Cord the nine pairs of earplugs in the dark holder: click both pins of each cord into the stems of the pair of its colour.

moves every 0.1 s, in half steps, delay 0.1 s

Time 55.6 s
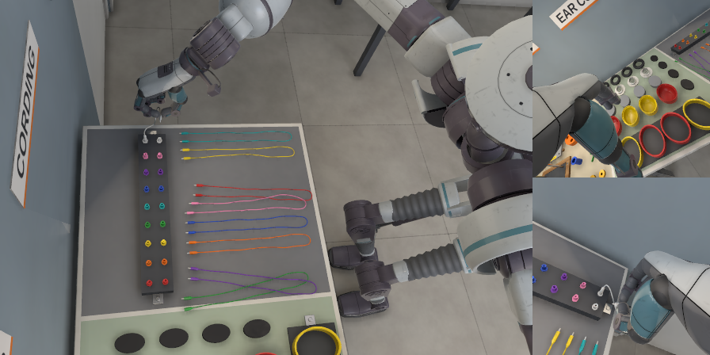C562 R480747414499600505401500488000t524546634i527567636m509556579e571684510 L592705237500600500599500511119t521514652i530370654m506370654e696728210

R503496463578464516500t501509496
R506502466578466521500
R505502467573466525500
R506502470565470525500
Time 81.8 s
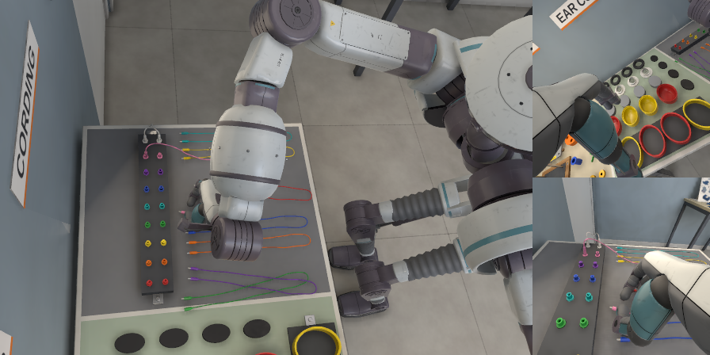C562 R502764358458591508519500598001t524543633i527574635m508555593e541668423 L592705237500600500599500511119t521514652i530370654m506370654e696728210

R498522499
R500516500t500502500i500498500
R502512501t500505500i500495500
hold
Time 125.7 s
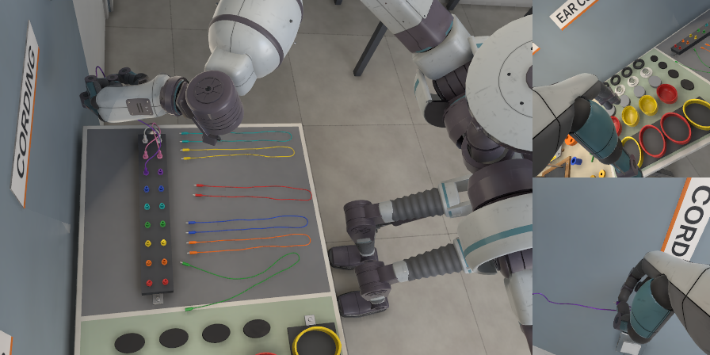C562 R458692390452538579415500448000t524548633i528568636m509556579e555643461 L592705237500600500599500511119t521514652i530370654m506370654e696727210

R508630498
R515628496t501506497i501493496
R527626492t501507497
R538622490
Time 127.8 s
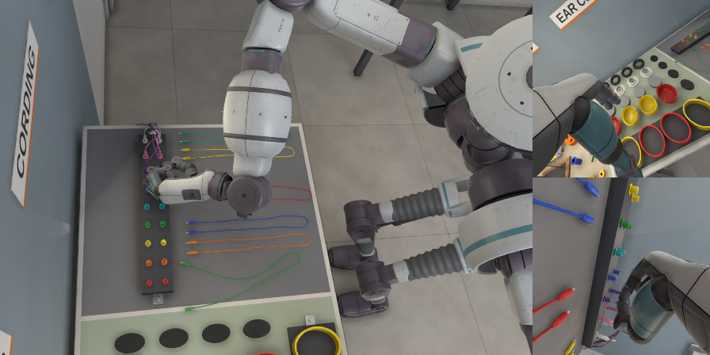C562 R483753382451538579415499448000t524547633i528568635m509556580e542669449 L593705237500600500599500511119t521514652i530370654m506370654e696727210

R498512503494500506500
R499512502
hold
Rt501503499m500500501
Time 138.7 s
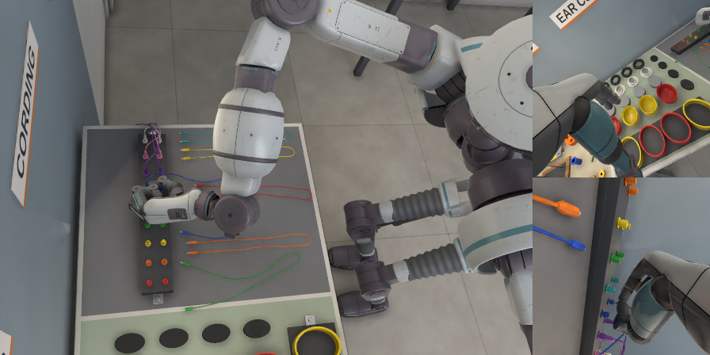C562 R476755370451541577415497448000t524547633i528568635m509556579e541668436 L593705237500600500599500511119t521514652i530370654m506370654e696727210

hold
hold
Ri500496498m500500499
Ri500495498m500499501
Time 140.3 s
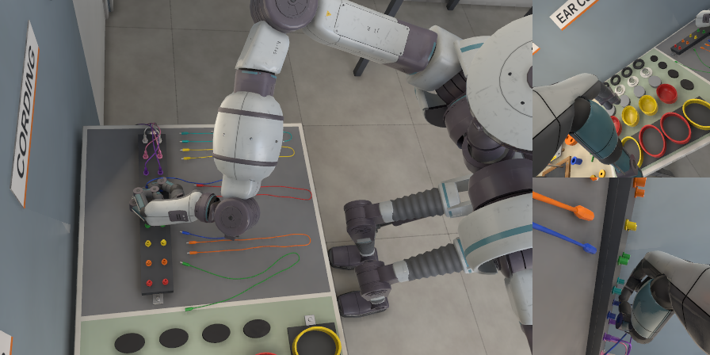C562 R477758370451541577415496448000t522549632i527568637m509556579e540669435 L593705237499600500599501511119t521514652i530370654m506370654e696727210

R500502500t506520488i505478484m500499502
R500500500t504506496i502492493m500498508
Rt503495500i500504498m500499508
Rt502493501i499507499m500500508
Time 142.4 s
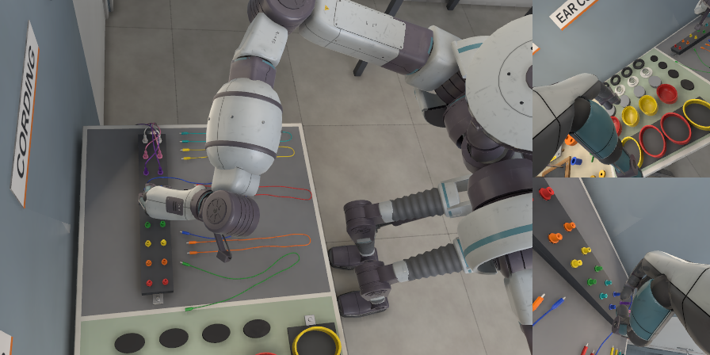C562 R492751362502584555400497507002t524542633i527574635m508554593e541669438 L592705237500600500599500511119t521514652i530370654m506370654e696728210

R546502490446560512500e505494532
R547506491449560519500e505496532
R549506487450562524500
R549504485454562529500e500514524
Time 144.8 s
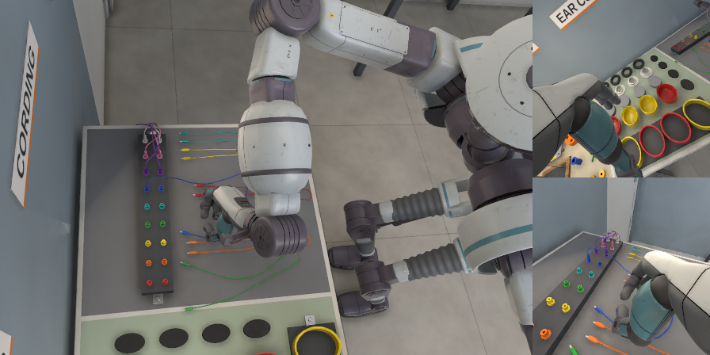C562 R511759349458591494486501599002t524542633i527574635m508554593e540669426 L593705237500600500599500511119t521514652i530370654m506370654e696727210

R471512490502532501500e502502451
R473514489500530500500e506490448
R475514491500528500500e505496457
R480520494500524500500e497520472
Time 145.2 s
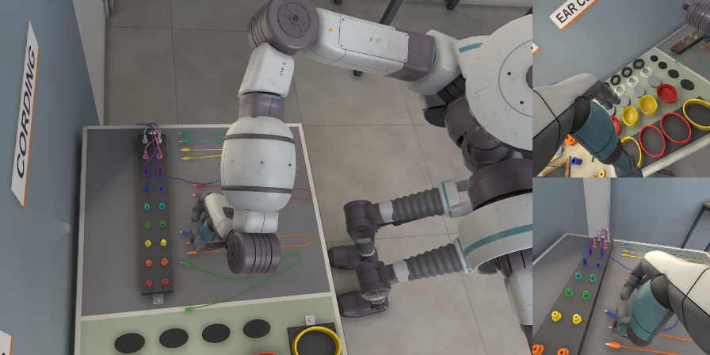C562 R505762347458591504509500600002t524542633i527574635m508554593e541670416 L593705237500600500599500511119t521514652i530370654m506370654e696728210

R483520496500516500500e498520482
R494528498e497520486
R498522499e497516493 Le500502500
R500516500499500502500t500502500i500499500
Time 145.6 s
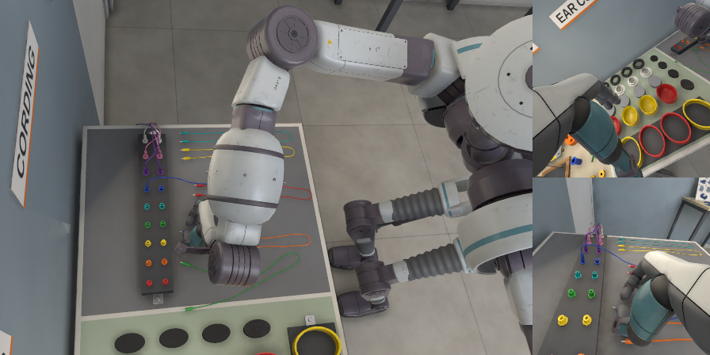C562 R502767347459591508519500598002t524542633i527574635m508554593e540674413 L592705237500600500599500511119t521514652i530370654m506370654e696728210

R498508499t500505500i501495500
hold
R501504496i501495500
R501502496t499503500i500495500
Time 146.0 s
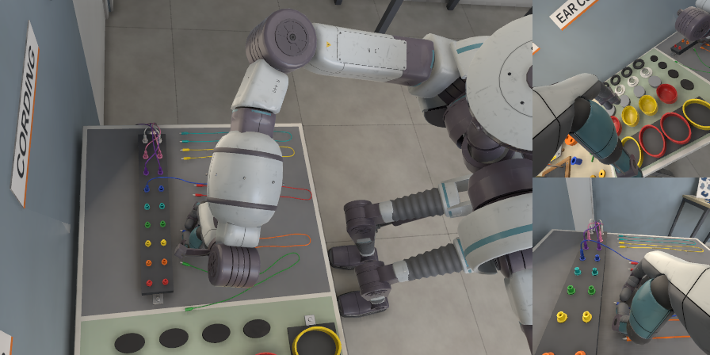C562 R502768347458591508519501598000t525546633i528570635m508554593e540675413 L593705237500600500599500511119t521514652i530370654m506370654e696727210

Ri500495500
Rt499498500i500500499
Rt499501499i500498498m500500499
Rt500503497i501497497m500499496
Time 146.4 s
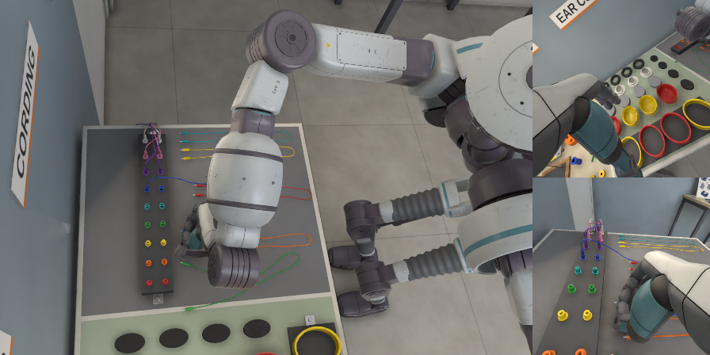C562 R502768346458591507519501598000t525547633i527568635m508554592e540675413 L593705237500600500599500511119t521514652i530370654m506370654e696727210

Rt500504498i501496498
Rt500505498i501495498m500500496
R500492500t500506497i501494497m500500496
R500480500t500507497i501493497m500500496
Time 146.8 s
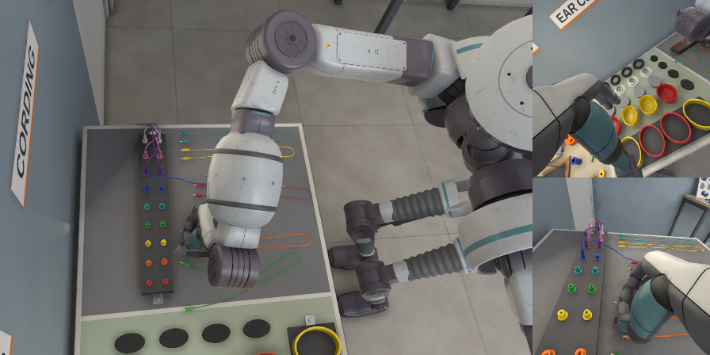C562 R502768346458591507519501598000t525547633i528568635m508554588e540675413 L593705237500600500599500511119t521514652i530370654m506370654e696727210

R499464502501498498500t500506497i501494497m500500496
R499450502501494496500t500504498i501496498m500500496
R495434504499484490500t500503499i501497498m500500496
R490424508499472480500m500501497
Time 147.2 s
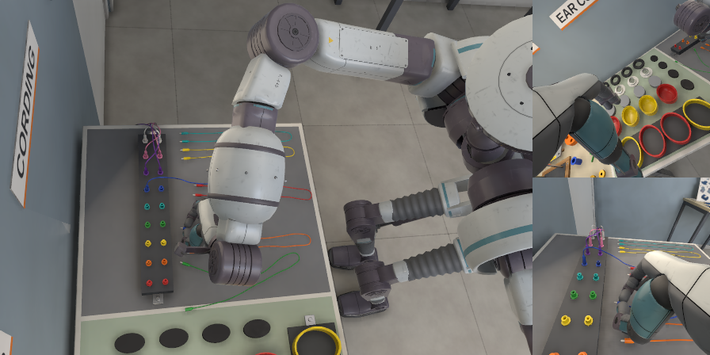C562 R502760346460591506516500599000t525547633i528568635m508554583e541669416 L592705237500600500599500511119t521514652i530370654m506370654e696727210

R487412513498458470500
R483400515501448462500
R480392515507440457500m500501500e520434552
R478392514511434455500t500504498i500496498
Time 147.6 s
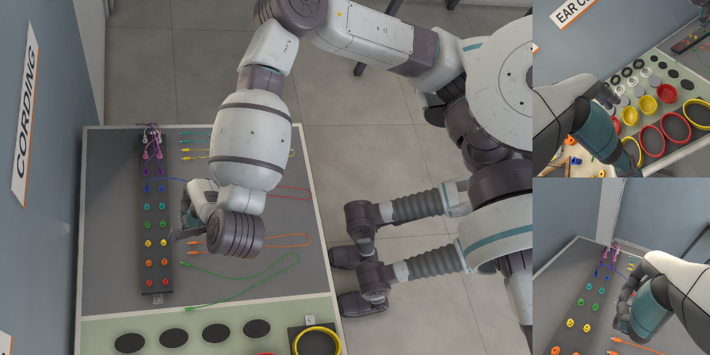C562 R500738349486599498478499598000t525547633i528568635m508555581e544657427 L592705237500600500599500511119t521514652i530370654m506370654e696727210

R478392512517430456500m500501499
R477396513522430457500t500505497i501495497
R477396513530430460500t500506497i501494497m500500498
R476396515533430465500t500507497
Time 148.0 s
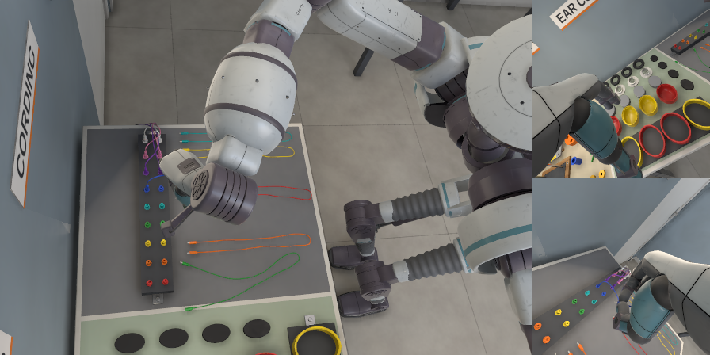C562 R497718352513599510439500579000t525547633i528568635m508556580e548646430 L593705237500600500599500511119t521514652i530370654m506370654e696727210

R477396516537430470500i501493496
R477396520541432475500t501507497e532440481
R478394526545432480500e538434487
R477394530546430485500
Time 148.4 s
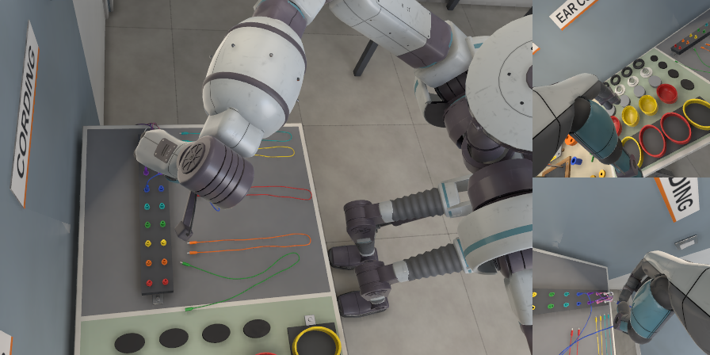C562 R492696357520587545409500540000t524548633i527568636m508555579e554634426 L592705237500600500599500511119t521514652i530370654m506370654e696727210

R473396537549430492500
R468400544547432498500e533454544
R457406546547432502500e523472563
R442420550546434507500e520482578
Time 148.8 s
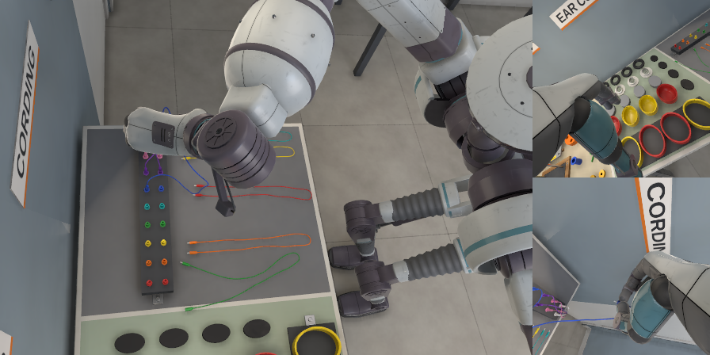C562 R485673366493565575400499492000t525548633i527568636m508555579e561625434 L593705237500600500599500511119t521514652i530370654m506370654e696727210

R423452547538442511500e498514578
R407490541531454511500e485536572
R413548533521468509500
R434594523514478507500
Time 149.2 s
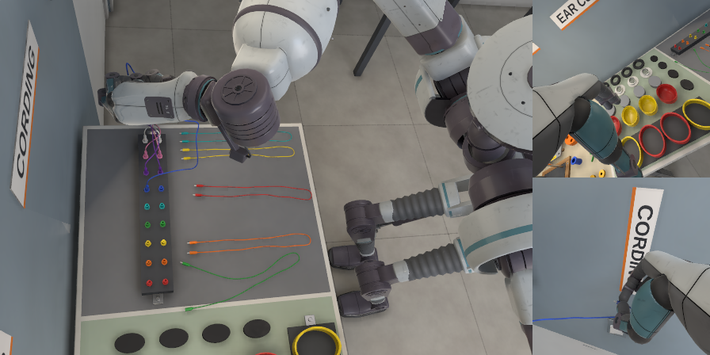C562 R465666377458542581411500454000t525548633i527568636m508555579e559630447 L593705237499600500599501511119t521514652i530370654m506370654e696727210

R462622513507486504500
R480630508503492502500
R492630504
R501632503t501504498i501495498
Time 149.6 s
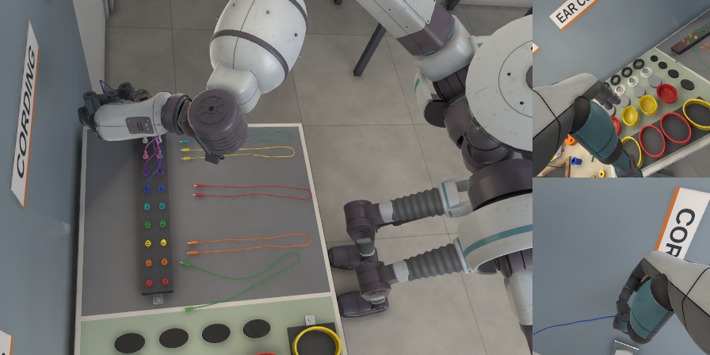C562 R459688379452537579415500448000t525548633i527568635m508555579e553640450 L593705237500600500599500511119t521514652i530370654m506370654e696727210

R508630498t501505497i501495497
R514630497t501504498
R526624493t501505497
R540620491t501506497i501494497
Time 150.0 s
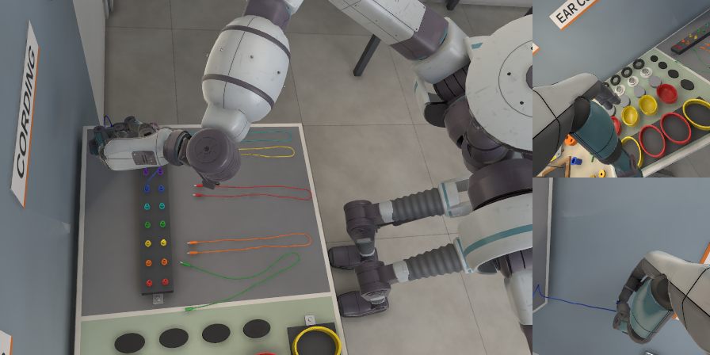C562 R462718378452537579415500448000t525547633i527568635m508555579e548652448 L592705237500600500599500511119t521514652i530370654m506370654e696727210

R557606483t501507496i501493496
R569592479t501507497
R573578477e487526469
R567570480e489520466
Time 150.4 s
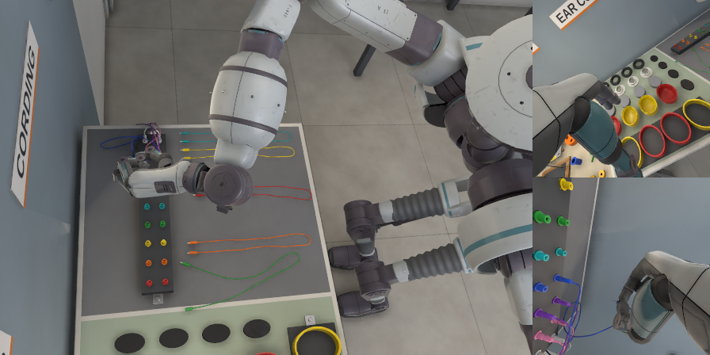C562 R473737375451538579415500447000t525547633i527568635m508555579e544660443 L592705237500600500599500511119t521514652i530370654m506370654e696727210

R552560484e490520464
R537556488
R522550493t501506497i501494497
R512538496t501503498i501497498
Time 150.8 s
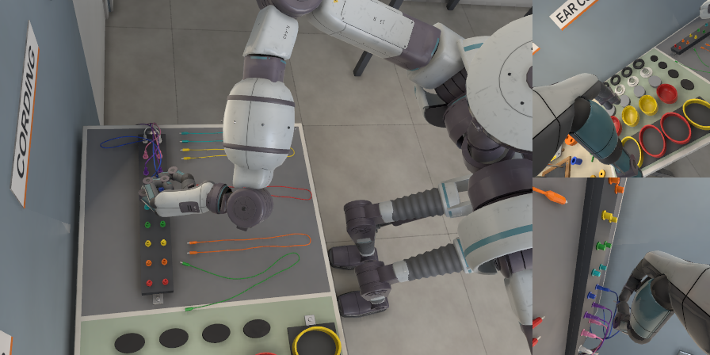C562 R483749372451537579415500448000t525547633i527568635m508555579e542665437 L593705237500600500599500511119t521514652i530370654m506370654e696727210

R507520497
R503508499t500503499m500500501
Rm500500502
hold
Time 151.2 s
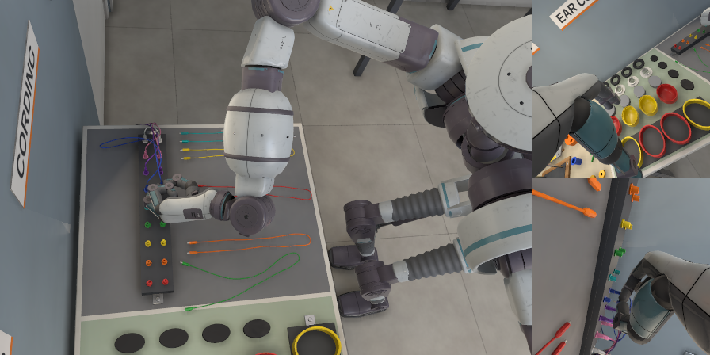C562 R485753371452538579415500448000t525547633i528568635m508555579e541666436 L593705237500600500599500511119t521514652i530370654m506370654e696727210

hold
hold
R495500504498500503500
R494500506
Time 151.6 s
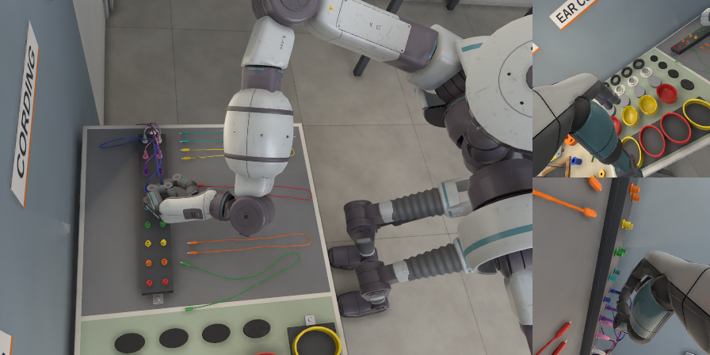C562 R484753371451538579415499448000t525547633i528568635m508555580e541666437 L593705237500600500599500511119t521514652i530370654m506370654e696727210

R496504507498500503500
R499506502
R500508500
R501508498
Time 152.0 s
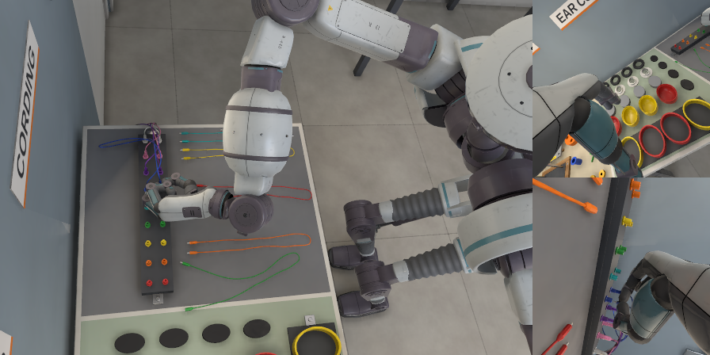C562 R484754372451538578415497448000t525547633i528568635m508555580e541667437 L592705237500600500599500511119t521514652i530370654m506370654e696727210

hold
R500504500
hold
Rt501503498
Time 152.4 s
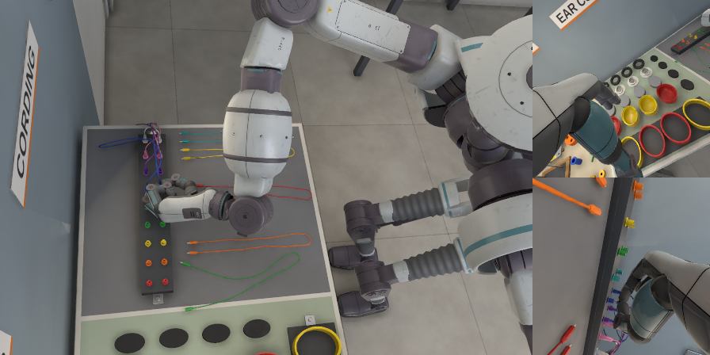C562 R484755372451538579415497448000t524547633i528568635m508555580e541668437 L593705237500600500599500511119t521514652i530370654m506370654e696727210

Rt502504498i500496498m500500499
hold
Rt502508496i501493496m501500500
Rt503514492i503487492m500500502
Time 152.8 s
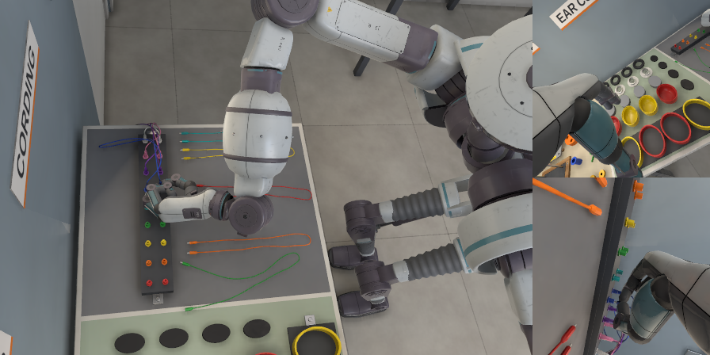C562 R484755372451538579415497448000t525547633i527568635m509555580e541668437 L593705237500600500599500511119t521514652i530370654m506370654e696727210

R500502500t504522487i504480487m500500501
R501504498t505526483i505476483
R501508498m500500498
R501514498t505527482i505474481
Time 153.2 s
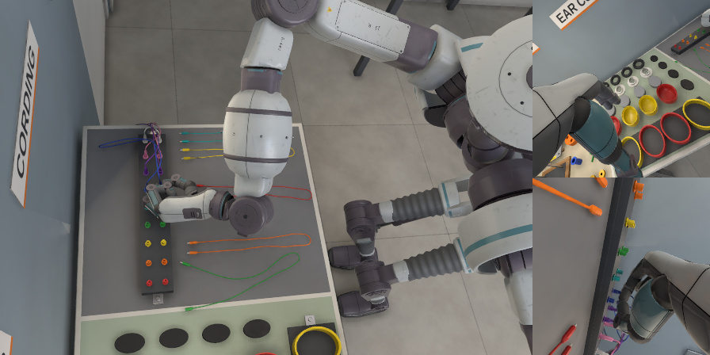C562 R484755372451538579415497448000t525548633i528568636m509555581e541668437 L593705237500600500599500511119t521514652i530370654m506370654e696727210

R501520498
R502524497
R502522497
Rt505526483
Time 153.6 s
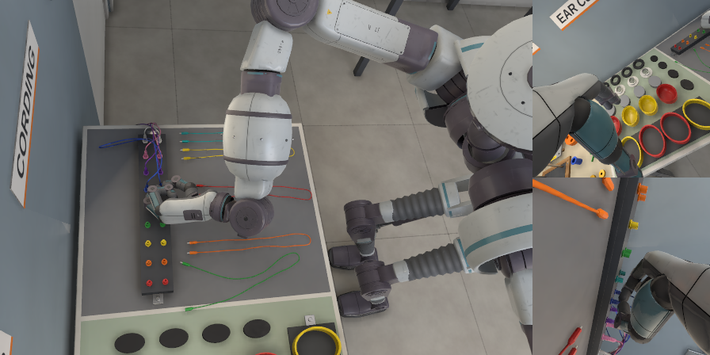C562 R484757372451537579415497448000t523549633i528568636m509555579e541669436 L593705237499600500599501511119t521514652i530370654m506370654e696727210

hold
hold
R500510500t504516491i503483489
R500502500t501503499i501497499
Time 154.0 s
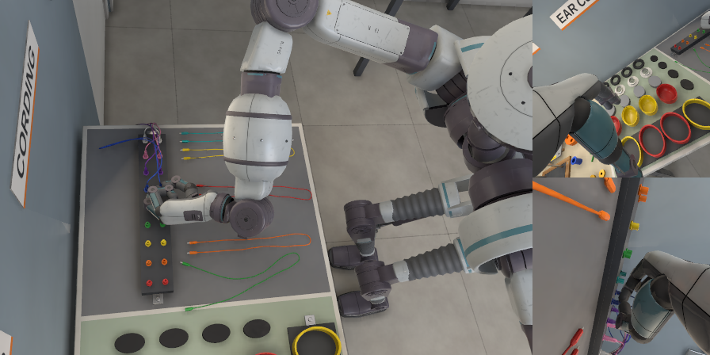C562 R484757372451538578415497448000t522549633i528568637m509555579e541669436 L593705237499600500599501511119t521514652i530370654m506370654e696727210

R500500500t500499500i500501500
hold
Rt500498500
R500496500i499502500
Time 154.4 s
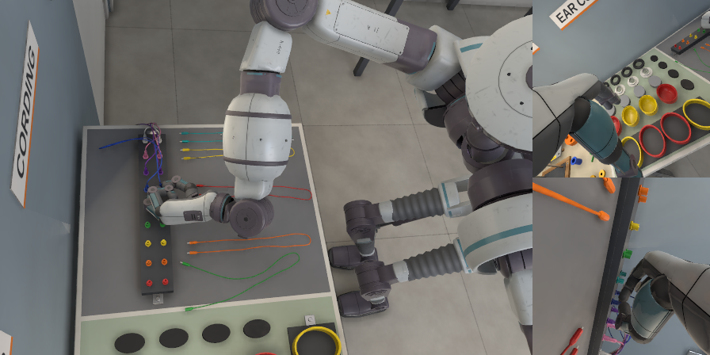C562 R484757371451538578415498448000t522548633i528569637m509555579e541669436 L593705237500600500599500511119t521514652i530370654m506370654e696727210

R503484495t500495500i499505500
R507472490498502499500t501495500i499507499m500499506
R512464496492512494500i500504499m500500507
R513462509481524489500t502498500m500500507
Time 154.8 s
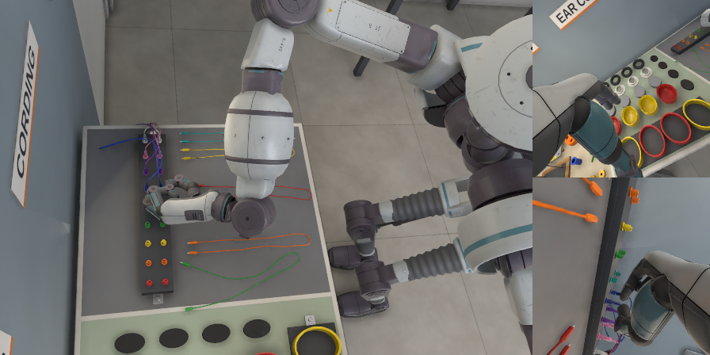C562 R486752370454540579413498451002t523543633i527575636m509555584e541666436 L593705237500600500599500511119t521514652i530370654m506370654e696727210

R510474528468536486500m500500507
R508492546458546484500m500499506
R509502559452554485500m500499505
R511502563447560489500m500500503
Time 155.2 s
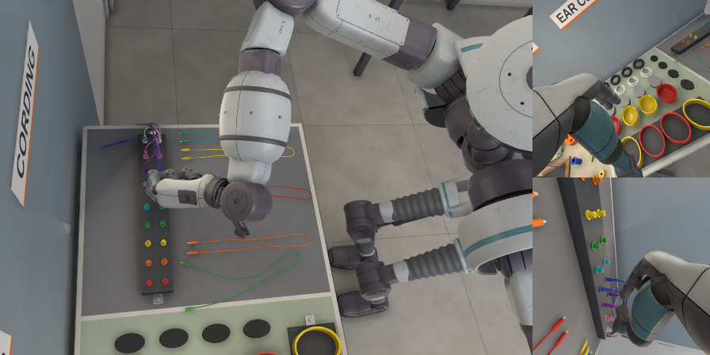C562 R490750379483566574402498480002t524542633i527575636m509554591e542670449 L592705237500600500599500511119t521514652i530370654m506370654e696727210

R513502567445562497500e517522593
R515502568444560501500e525510596 Le500498500
R518502567444560508500e530516602
R520504567445560514500
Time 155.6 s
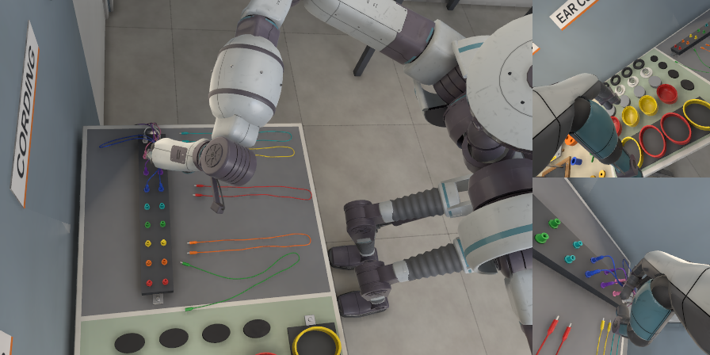C562 R494752391509590542403498525002t524542633i527575636m509554593e547674469 L593705237500600500599500511119t521514652i530370654m506370654e696727210

R520504567448560520500
R520506567450562524500
R523510566453562531500
R525512563458560534500
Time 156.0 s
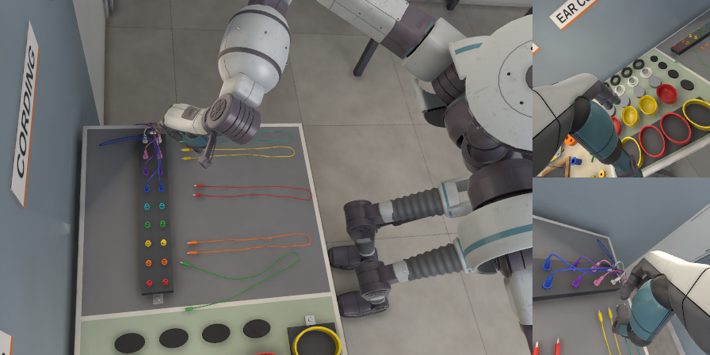C562 R498753403501600503423499564002t524542633i527575636m509554593e556683491 L592705237499600500599501511119t521514652i530370654m506370654e696728210

R524516557466556537500
R521518551471552536500
R518520541478546533500
R514520533483538529500e518524524
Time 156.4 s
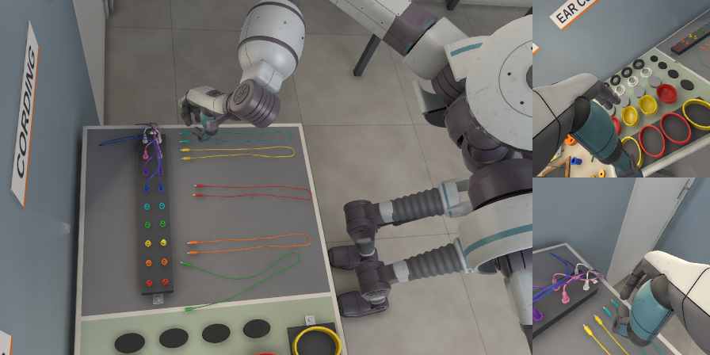C562 R501756413473595485453500588002t524542633i527575636m509554593e565691504 L593705237499600500599501511119t521514652i530370654m506370654e696727210

R510524521491526521500
R506526513497516512500
R502518504498506506500
R502508501
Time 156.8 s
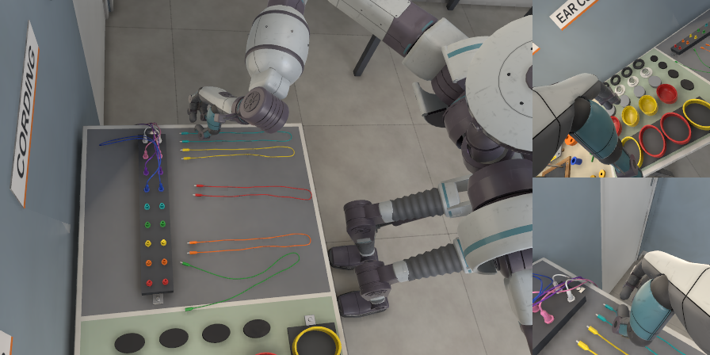C562 R502761417460590485465500594002t524542633i527575636m509554593e566695505 L592705237500600500599500511119t521514652i530370654m506370654e696727210

R500500500500500500500
hold
R498500499
R489502498
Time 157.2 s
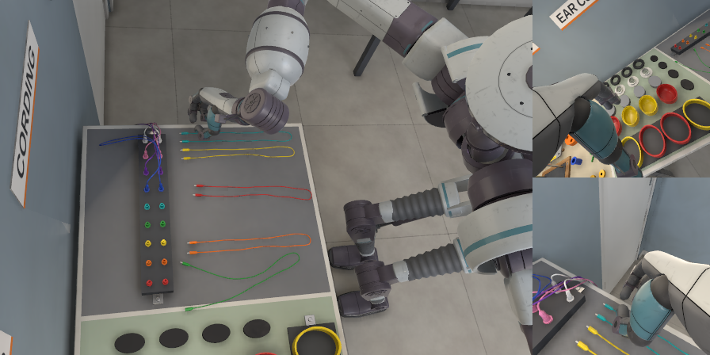C562 R502761417460590485465500594002t524542633i527575636m509554593e566695505 L593705237500600500599500511119t521514652i530370654m506370654e696727210

R481504497
R476510493
R476516493
R482524495
